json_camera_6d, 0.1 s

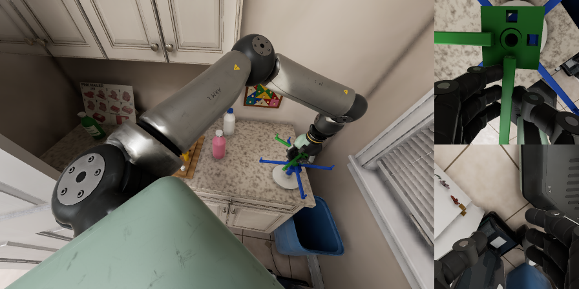R 238 964 619, 0 68 74, -71 -52 47, 40, tips 0 -30 145, 23 28 146, 0 28 146, -23 28 146. L 352 60 642, 2 56 83, 59 66 -47, 6, tips 0 13 144, 23 -11 146, 0 -11 146, -23 -10 147. Base. Head 45 48. Camera 1663, 0 -67 -74
{"right": {"position": [0.238, 0.964, 0.619], "rotation": [-0.702, 0.523, -0.484, -0.712, -0.520, 0.472], "gripper": 0.040, "thumb": [0.000, -0.030, 0.145], "index": [0.023, 0.028, 0.146], "middle": [0.000, 0.028, 0.146], "ring": [-0.023, 0.028, 0.146]}, "left": {"position": [0.352, 0.060, 0.642], "rotation": [0.810, -0.493, 0.316, 0.585, 0.664, -0.465], "gripper": 0.006, "thumb": [0.000, 0.013, 0.144], "index": [0.023, -0.011, 0.146], "middle": [0.000, -0.011, 0.146], "ring": [-0.023, -0.010, 0.147]}, "base": [0.000, 0.000, 0.000], "head": [0.780, 0.838]}

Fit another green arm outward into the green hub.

{"right": {"position": [0.238, 0.964, 0.619], "rotation": [-0.702, 0.523, -0.484, -0.712, -0.519, 0.473], "gripper": 0.040, "thumb": [0.000, -0.030, 0.145], "index": [0.023, 0.028, 0.146], "middle": [0.000, 0.028, 0.146], "ring": [-0.023, 0.028, 0.146]}, "left": {"position": [0.351, 0.062, 0.645], "rotation": [0.814, -0.488, 0.315, 0.581, 0.668, -0.466], "gripper": 0.000, "thumb": [0.000, -0.011, 0.131], "index": [0.023, 0.004, 0.140], "middle": [0.000, 0.002, 0.140], "ring": [-0.023, 0.005, 0.140]}, "base": [0.000, 0.000, 0.000], "head": [0.778, 0.838]}
